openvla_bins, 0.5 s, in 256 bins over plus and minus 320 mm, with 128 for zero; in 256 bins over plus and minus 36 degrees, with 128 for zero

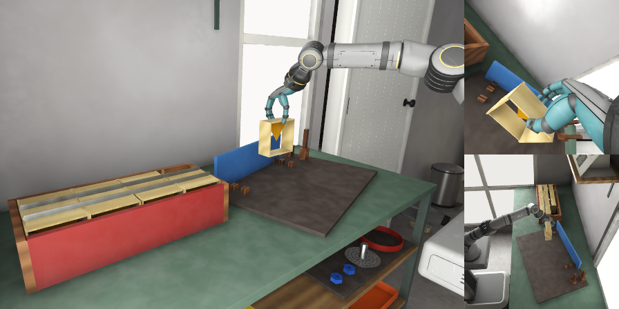R 141 -112 957, 2 94 33, -62 -25 75, 38, tips 13 14 104, 20 64 105, 5 65 105. Base. Camera 428, 2 -95 -30

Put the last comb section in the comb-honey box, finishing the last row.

127 128 128 128 128 128 74 128 128 128 128 128 128 128 128 128 143 177 130
